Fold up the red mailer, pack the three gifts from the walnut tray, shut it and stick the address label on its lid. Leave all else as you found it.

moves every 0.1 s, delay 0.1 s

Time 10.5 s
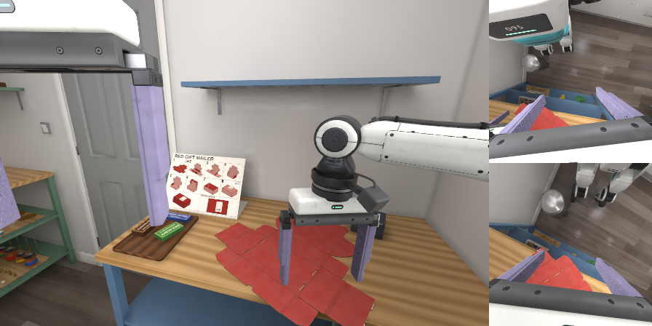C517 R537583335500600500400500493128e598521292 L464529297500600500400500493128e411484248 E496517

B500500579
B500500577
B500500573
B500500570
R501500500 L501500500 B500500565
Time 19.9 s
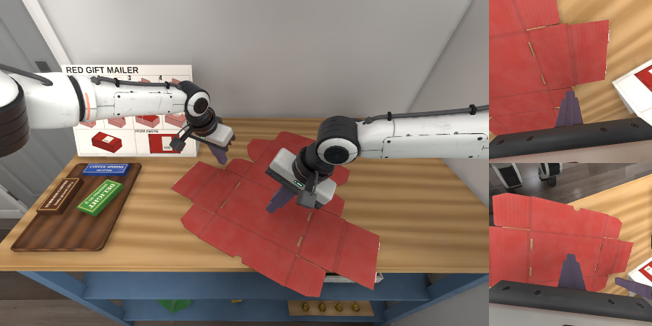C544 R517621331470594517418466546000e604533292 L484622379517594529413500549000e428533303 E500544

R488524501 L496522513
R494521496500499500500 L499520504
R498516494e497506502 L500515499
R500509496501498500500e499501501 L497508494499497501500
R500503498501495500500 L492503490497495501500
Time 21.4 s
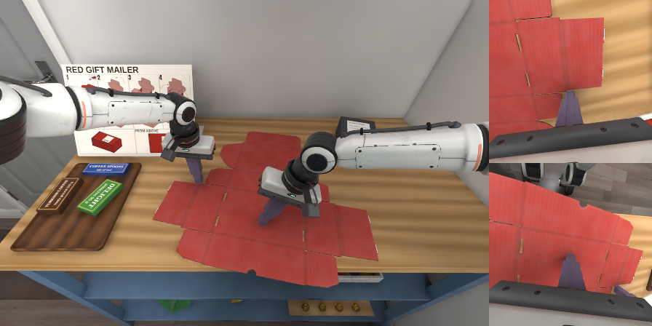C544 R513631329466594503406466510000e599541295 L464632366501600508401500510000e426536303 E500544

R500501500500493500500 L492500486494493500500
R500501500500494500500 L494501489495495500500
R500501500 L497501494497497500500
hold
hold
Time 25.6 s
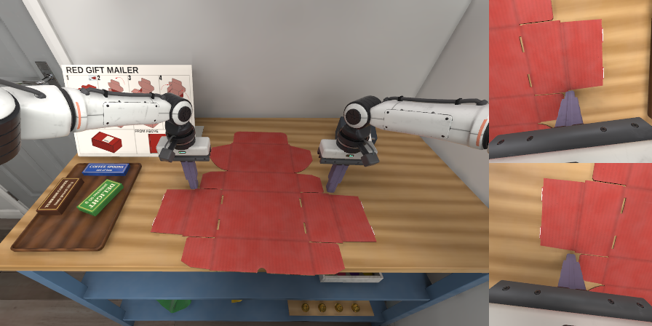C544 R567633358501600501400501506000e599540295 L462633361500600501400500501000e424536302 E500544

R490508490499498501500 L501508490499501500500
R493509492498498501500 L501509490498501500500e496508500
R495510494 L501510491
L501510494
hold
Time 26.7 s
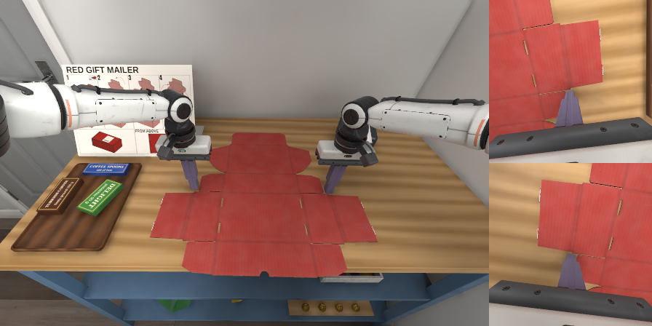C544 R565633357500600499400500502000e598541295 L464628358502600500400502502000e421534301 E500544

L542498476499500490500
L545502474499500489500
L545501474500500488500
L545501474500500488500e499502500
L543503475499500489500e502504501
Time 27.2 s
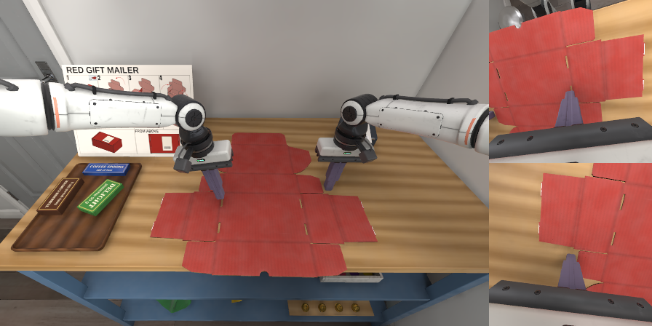C544 R565633360500600500400500502000e597542297 L487626345520598500402520503000e419532301 E500544

L535507480499500491500e504507502
L523513485499500493500
L510516490
L501517493
L498511497
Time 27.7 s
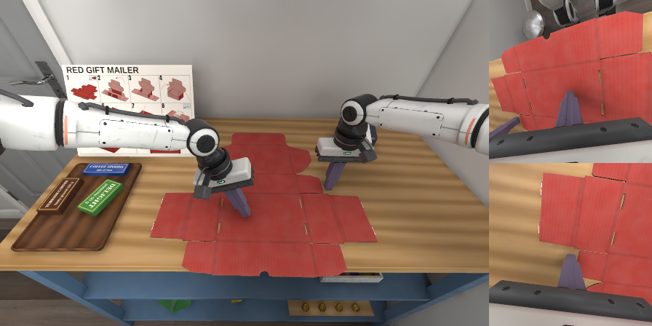C544 R565633360500600500400500502000e597542297 L503630334534594499406534502000e420536301 E500544

L498507498
hold
hold
R494502502
R488500503
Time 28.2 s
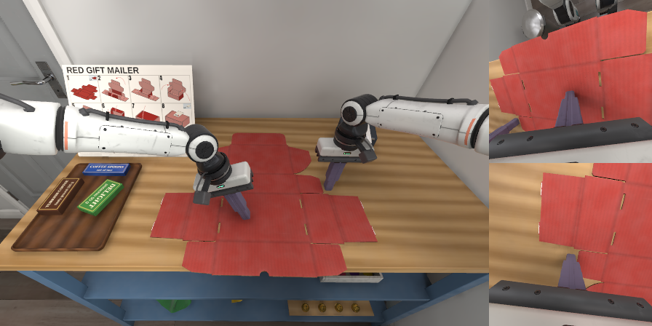C544 R565633360500600500400500502000e597542297 L503632334535594500406535502000e420537301 E500544

R487493503
R493484501
R490478500
R486478500e497487501
R479479500e492488504
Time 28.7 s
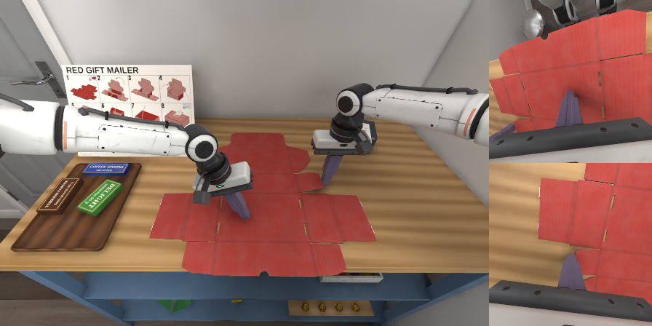C544 R561626361501600500400501503000e595539297 L502632334535594500406535502000e419537301 E500544

R472483500500499502500e489490505
R464492500500499505500
R458502499499499509500
R463509500499500512500
R470509501500500515500
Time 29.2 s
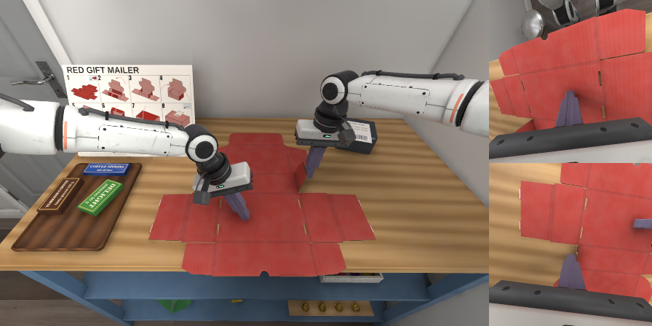C544 R546621361493600500400493502000e590536299 L502632334534594499406534502000e420537301 E500544

R475515501501500515500
R477522500501500512500
R484523497500500505500
R491519495500500499500e495505502
R496511497e496501502
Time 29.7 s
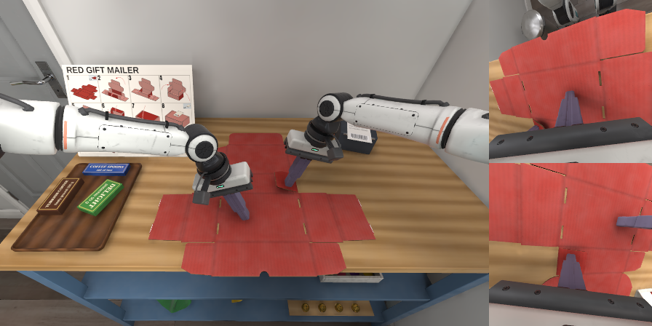C544 R534630360475597501403475502000e591545299 L502632334534594499406534502000e420536301 E500544

Re499499500
hold
hold
R499490494499499498500
R500479486499498496500
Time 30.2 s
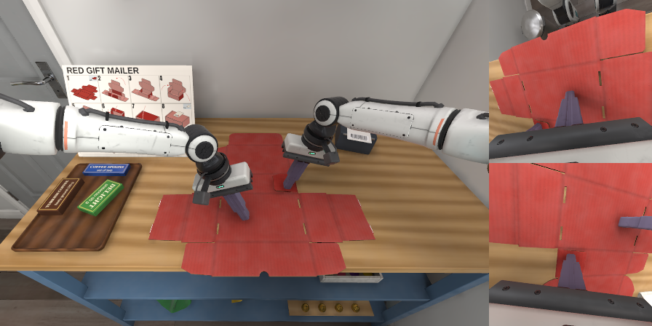C544 R533631360476597501403476502000e590545300 L502632334534594499406534502000e420537301 E500544

R505479473499498495500
R512488459499499494500
R521495455500500493500e530480483
R530499456500500494500
R534501458499500495500
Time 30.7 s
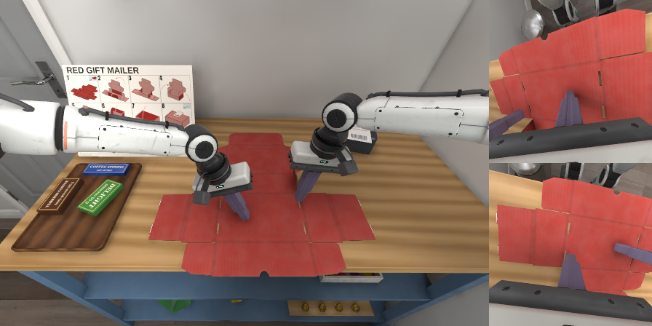C544 R540623340487599501401487500000e601535294 L502632334534594499406534502000e420537301 E500544

R535502458498500494500
R535502458499500494500
R534503459499500495500e528495472
R534508460499500495500e524497473
R530514464499500496500
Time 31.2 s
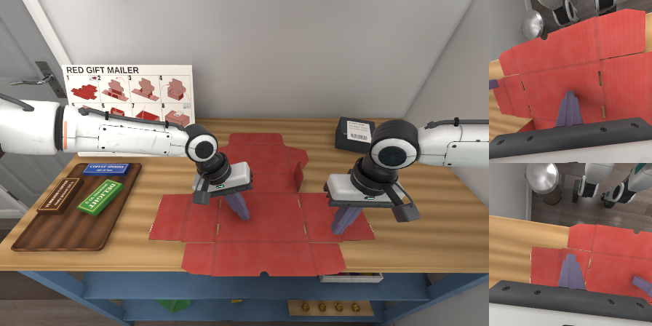C544 R559624317497600501400497500000e619531280 L502632334534594499406534502000e420537301 E500544

R516522477
R502526491499500499500
R492517498
R487504500
R489493501
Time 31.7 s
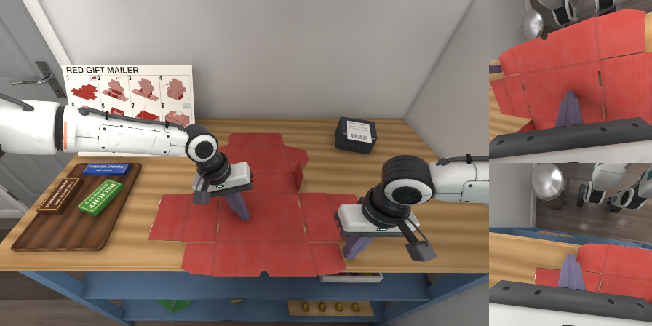C544 R563633308500600500400500500000e623535275 L502632334534594499406534502000e420537301 E500544

R492484501
R489478502
R486478502
R479479502e491488508
R472482503500500503500e486488513
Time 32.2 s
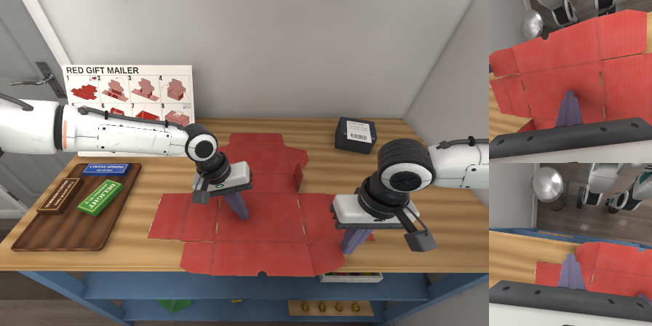C544 R559624308502600500400502500000e621531277 L502631334534594500406534502000e419536301 E500544

R464491503500500506500
R459502503501500510500
R464508502500500513500
R470509501500500515500
R475515500500500515500
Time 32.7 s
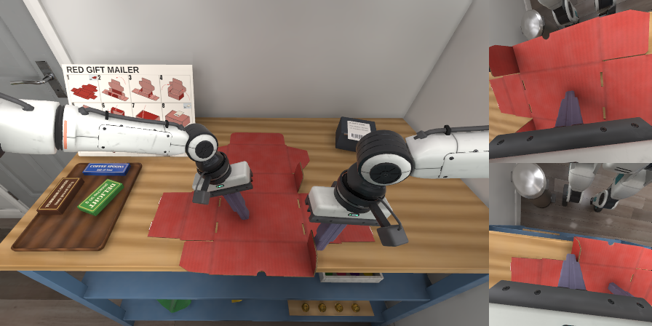C544 R541622308487599500401487500000e616530282 L502632334534594500406534502000e420536301 E500544

R478521500500500512500
R485522497
R491519495500500500500e491506509
R496511496
R499504499500500499500
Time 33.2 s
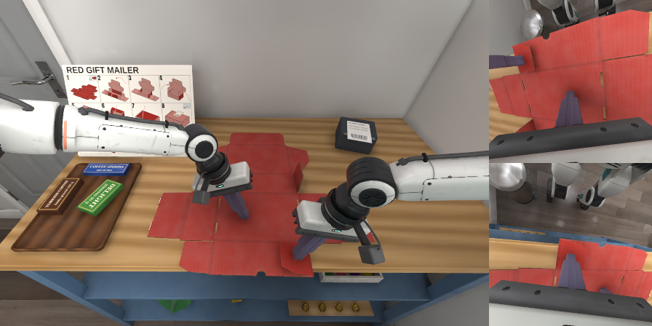C544 R532631307476597500403476500000e615538284 L502632334534594500406534502000e420537301 E500544

hold
hold
R501492507499499499500 L498494501499500501500
R502483516500497498500 L491483505499500503500
R502481525503488499500 L474483516500500506500
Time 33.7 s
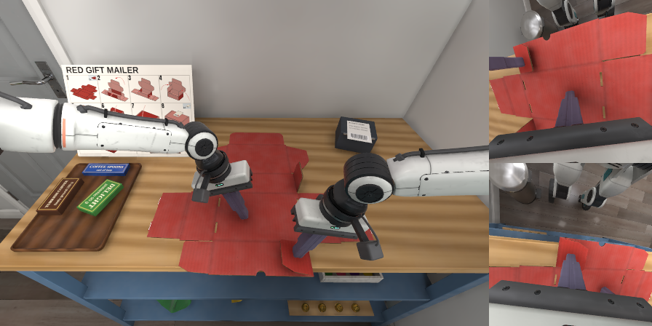C544 R532629309477597500403477499000e614537285 L501630334532595499405533502000e419536301 E500544

R501486528506478500500 L459491525500499510500e495489497
R500491529507473501500 L453496530500499511500e500490499
R500496527507471502500 L452497530500499512500e502494500
R499498524508470502500 L452496529501499512500
R498499522508469502500 L453497529501499512500
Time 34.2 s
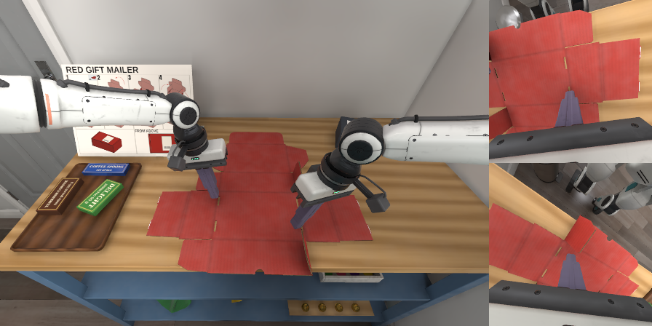C544 R533623323476597500414478454000e611535287 L478625348514599499401514501000e418531300 E500544

R498501521509470502500e494504505 L455504529500499511500
R499503519509470503500e495504504 L462512528500500508500
R498503517509470503500 L480520520
R497504516510471503500 L496524509501500502500
R497505515510471503500 L503517503
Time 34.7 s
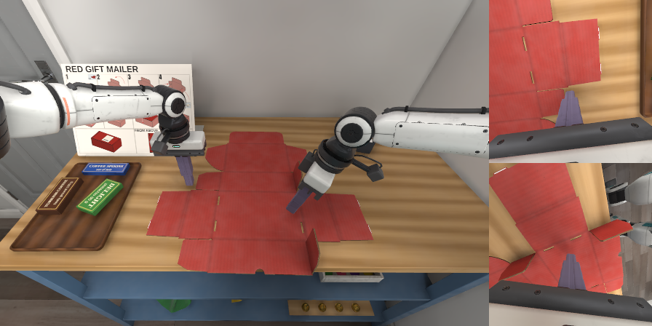C544 R531623334470596500455486412000e608538289 L460630361501600499400501500000e421536301 E500544

R498506515510471503500
R498511513509474502500
R498516510507480502500
R500519503504489501500e496508502
R502518497
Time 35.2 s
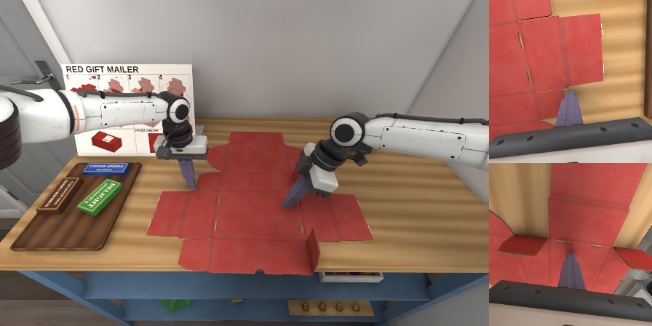C544 R530630341466594500499499400000e606545291 L460633362500600500400500500000e423538302 E500544

R502512496
R502510497
hold
hold
L506502504500501500500
L510500508500502500500
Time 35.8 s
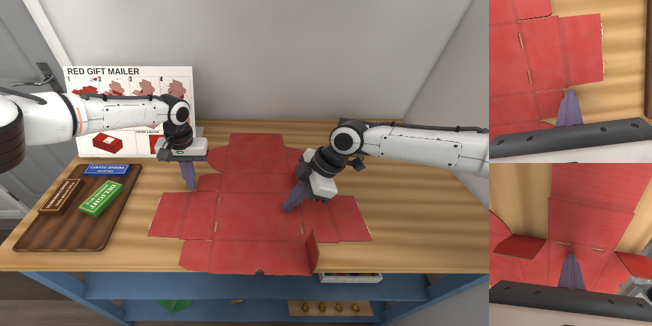C544 R530632341465594501500502400000e606547291 L460634362500600500400500500000e424539303 E500544

L510493507
L508484503
L510479501
L514478500
L521479500
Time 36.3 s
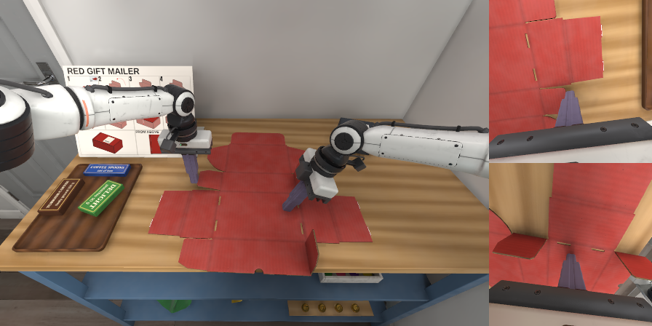C544 R531632340466594501500501400000e606547291 L463628364499600500400499502000e427537303 E500544

L529483499500501498500e514489501
L537492499499501494500
L543502498499500490500
L537509499499500488500
L531509500500500485500
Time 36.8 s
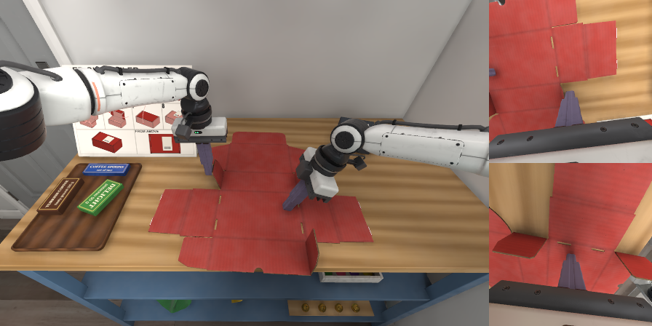C544 R530631340465594501500501400000e606546291 L477620363505600500400505502000e433534304 E500544

L526516500500500486500
L523522499500500489500
L516523497e502513500
L509519495500500500500e506507501
L504511496e505501501
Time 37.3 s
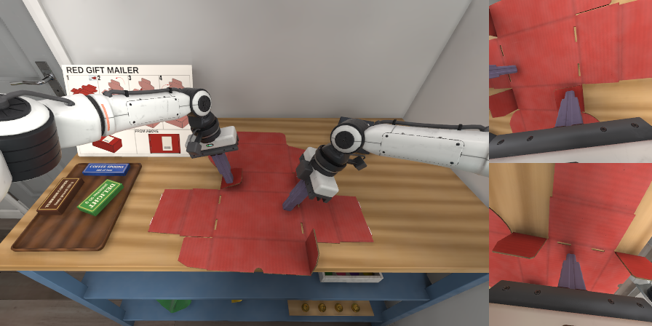C544 R531631340466594501500501400000e606546291 L491629363525597500403525502000e432542304 E500544

Le502500501
L501504499499500500500
hold
hold
L501490495499501502500
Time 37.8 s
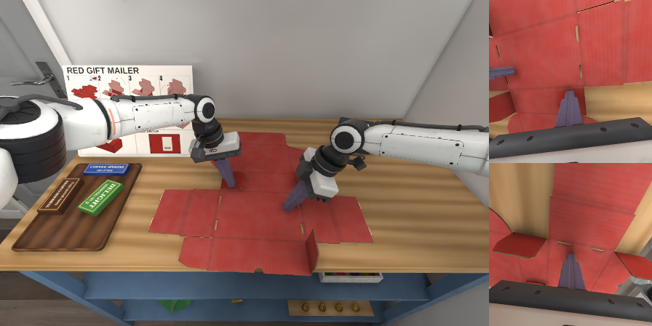C544 R531632340466594501500501400000e606546291 L491631362524597500403524502000e433543304 E500544

L499478488499503504500
L493479475500502506500
L485489461500501507500e473468493
L476496456500500506500
L468499458500500506500
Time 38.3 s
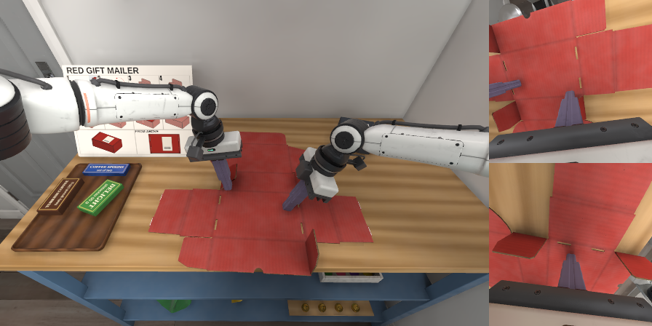C544 R531632340466594501500501400000e606546291 L488624350516599500401516505000e426532303 E500544

L464501460499500506500
L463502461499500506500
L463502461499500506500
L464503461499500505500e469495483
L465508462499500505500e469503483
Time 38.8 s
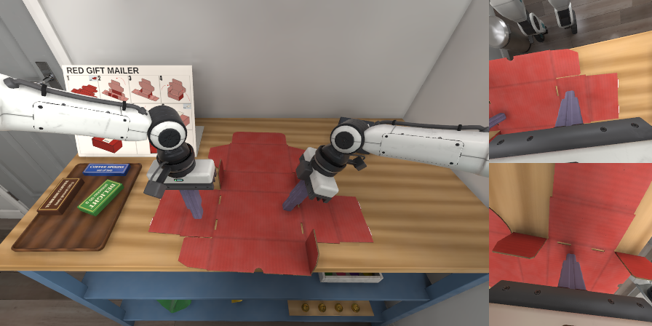C544 R531632340466594501500501400000e606546291 L470624327505600500400505505000e408522295 E500544

L468514466499500504500e470513484
L482522479e484517493
L498526492e501516504
L509517498e508510508
L513503500
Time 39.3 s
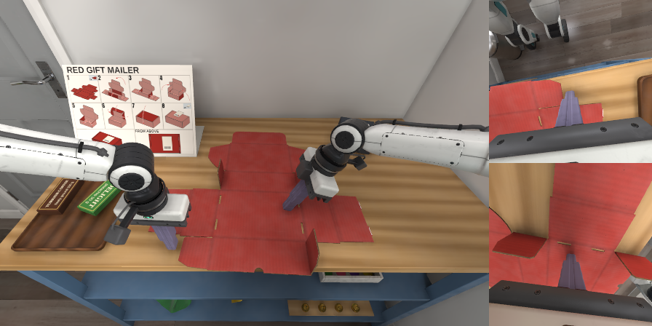C544 R531631340466594501500501400000e607546291 L458632312501600500400501505000e397528289 E500544

L511493500500500500500
L508484501
L511478502
L515477502
L522479502
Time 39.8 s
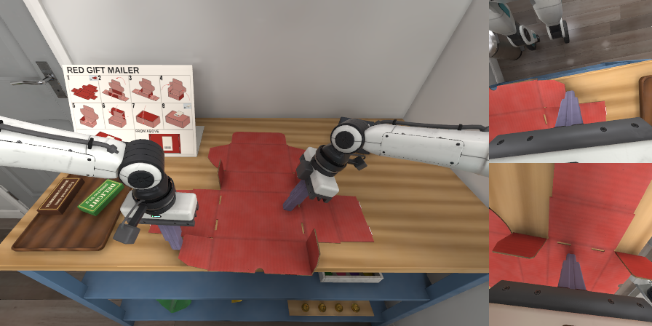C544 R531631340466594501500501400000e607546291 L462627312499600500400499504000e399526291 E500544

L529483502
L537492502500500494500e515495508
L542501501500500490500
L535508500499500488500
L530509500499500485500
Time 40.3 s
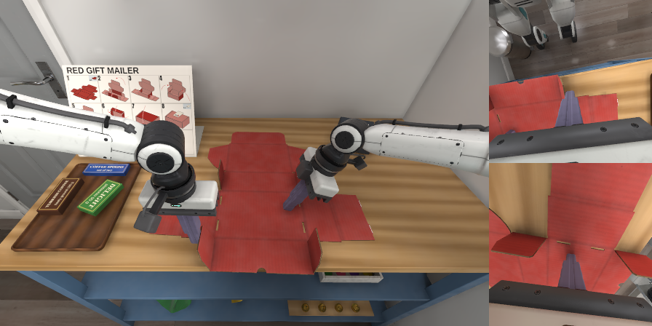C544 R531631340466594501500501400000e606546291 L476620311505600499400505504000e406523294 E500544

L526515500500500485500
L522521498500500488500
L515522496
L508519495500500500500
L504511497
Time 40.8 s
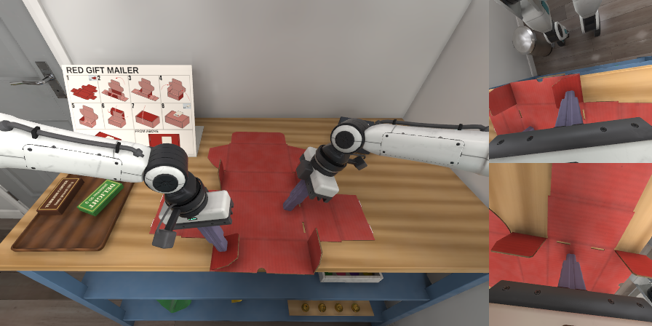C544 R531631340466594501500501400000e606546291 L489629310526597499403526504000e405533295 E500544

L501504499
L501503499
hold
L501501499499501500540e503497501
L504490498500503500540
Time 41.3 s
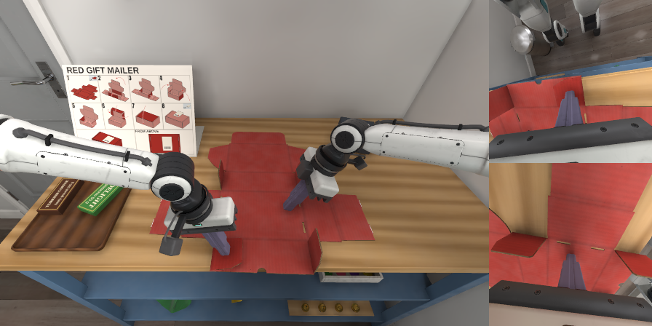C544 R531631341466594501500501400000e606546291 L490631310524597500403524504000e407534296 E500544

L508478497502506499540
L513475496507514498540
L518479494512522498533
R499510495 L521484493514526498500
R499510494 L521489493513526498500e512489503
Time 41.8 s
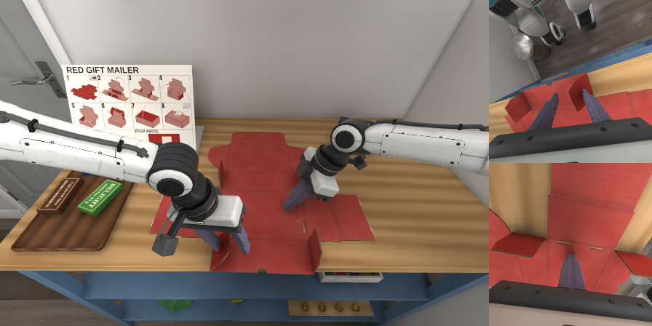C544 R531631341466594501500501400000e606546291 L496621307526596505407524527065e409528296 E500544

R499510492 L520495493513526499500
R499510490 L518500493514526501500
R499510488 L518503494514526501500
R500510488 L518506494514526502500
R501510489 L517508494514526502500
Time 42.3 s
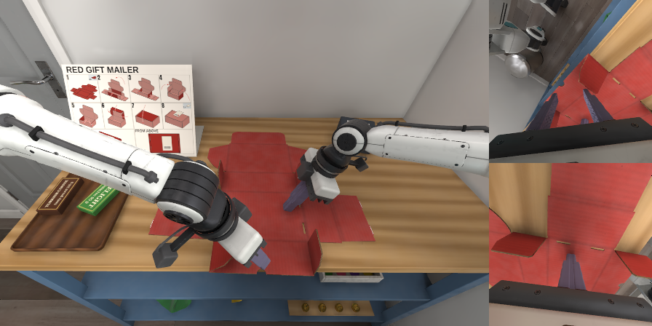C544 R531631339466594503500503400000e608546290 L506619303532594515434511574064e417524299 E500544

R501510490 L517508494514526502500e521499505
R501510491 L518508494513526502500e521499505
L518507494514526502500e521500504
L518510494514526502500
L517513495513524502500
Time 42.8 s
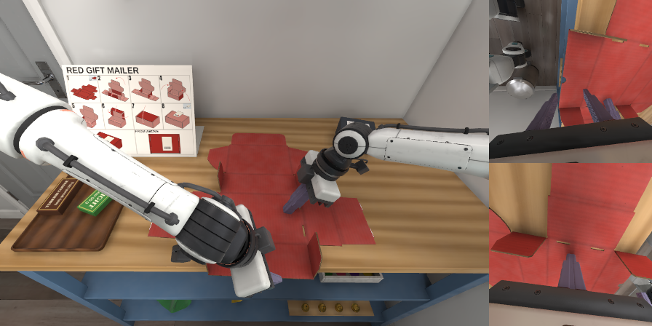C544 R531631338465594503500503400000e608546289 L516623299537590523478485596064e429525302 E500544

L511519500508515501500
L504523503503506500500
L501516504
hold
hold
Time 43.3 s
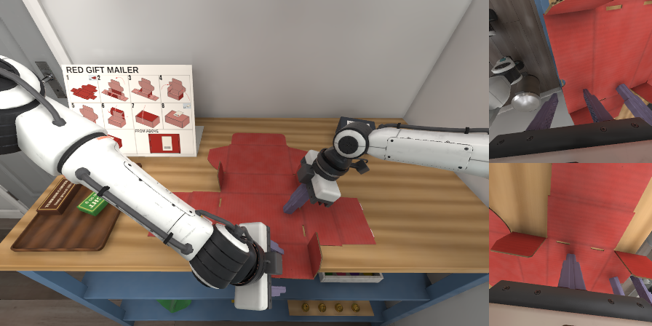C544 R531631338465594502500502400000e608546289 L521632299542588525503472596064e435531303 E500544

hold
L499500505
L498500509
L498500511
L499499510500501500500
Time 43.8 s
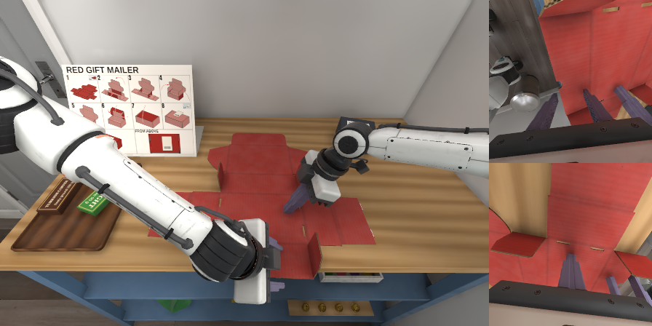C544 R531631338465594502500502400000e608546289 L521632301541588525503472596064e434531303 E500544

L499491508e499485498
L499482506
L500477511
L501475516
L501476524
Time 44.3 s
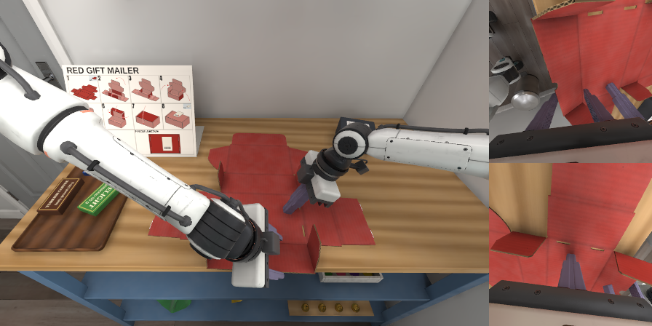C544 R531632338465594502500503400000e608546289 L520625305542588523504473596066e433523302 E500544

L502481531501499500500
L502493533496499501500e501492497
L503503527489499501500e498509502
L505511522486499501500
L505516517485499500500
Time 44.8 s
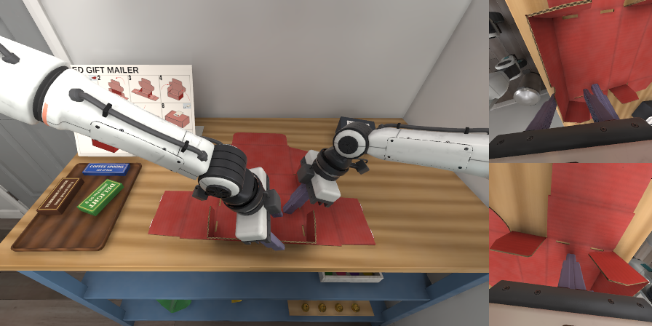C544 R531631338465594502500502400000e608546289 L522619317541590513504484599065e432516300 E500544

L505521512486499500500
L504523509488500500500
L503522505492500500500
L501520502496499500500
L500512501
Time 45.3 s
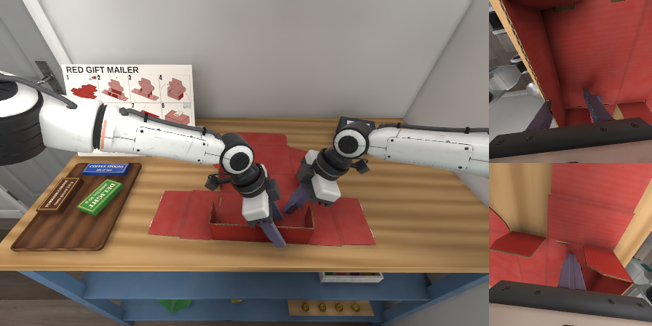C544 R531631338465594502500502400000e608546289 L524630321540591493504506600065e432535304 E500544

L500507500499500501500e502501500
Le503500500
hold
hold
R502497494497500499540e499494501
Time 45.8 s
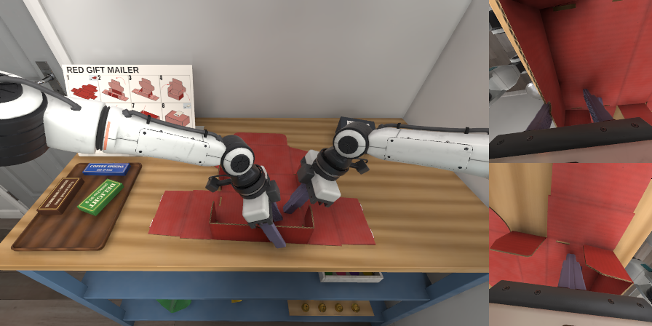C544 R531631338465594503500503400000e608546290 L524630322541591493503506600064e433536304 E500544

R503482496497500498540e500486501
R506466509499501493540e494478506
R512460519499503487540e483473512 L500507499498500500500
R515460528499503484540e475471515
R517466533499503484540e468475517
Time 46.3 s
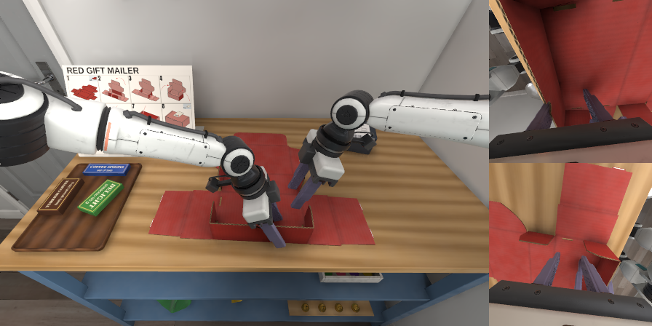C544 R535617342479598501497500400062e605537292 L524631322541591494503505600064e433536304 E500544

R518480541499502486527
R518496545499501489500
R514516534500500493500 L499511497
R508530519501500496500 L499515496
R504536508 L499516496
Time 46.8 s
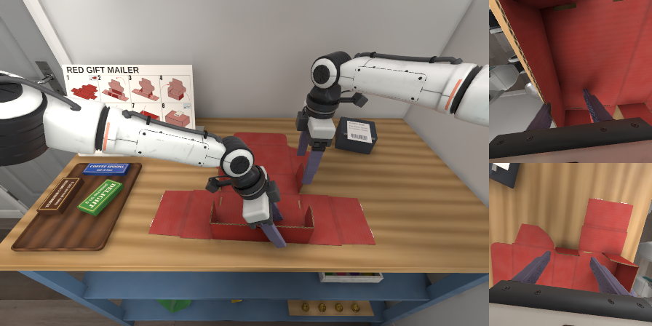C544 R543613361499600499495499400099e587533300 L524631322541591495503504600064e433536304 E500544

R501534503e497513501
R501522501
hold
hold
R500501501
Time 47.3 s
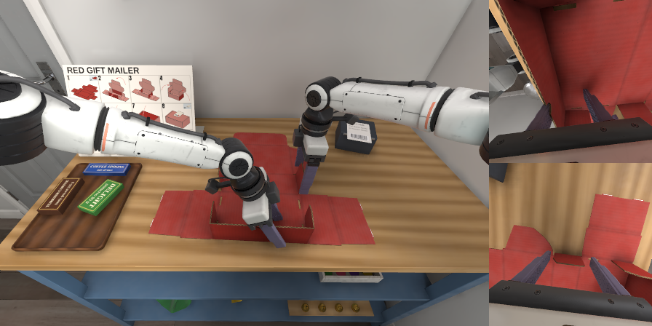C544 R543624362500600500495500400099e585539302 L524631322541591496503503600064e433535304 E500544

R500501500
R500502496
R500501491
R500496489
R500490488
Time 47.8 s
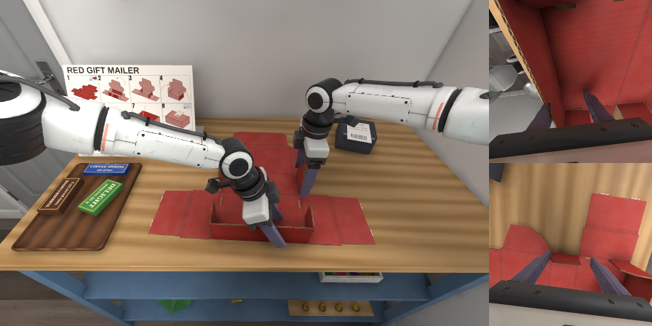C544 R543623359500600502495502400101e587538301 L524631322541591496503503600064e433535304 E500544

R500488486497500500500
R499488483496500500500
R498488481494499500500
R498489478492499500500
R498492475492500500500
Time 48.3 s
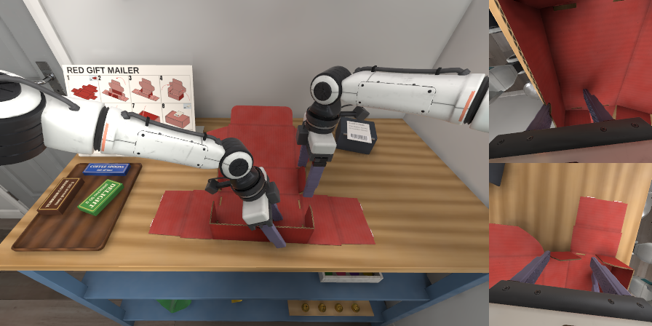C544 R543615352500600499495499400101e592534299 L524631322541591496503503600064e433535304 E500544

R498496472491500501500e505494497
R498500472
R498505473
R498509474497500500500
R499513477499500499500
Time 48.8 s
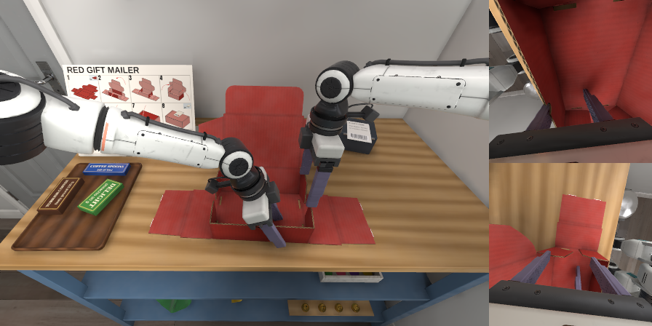C544 R541610340499600494495494400100e597529296 L524631322541591496503503600064e433535304 E500544

R500516481502500499500
R501516485503499500500
R501514491501499500500
hold
L499515496
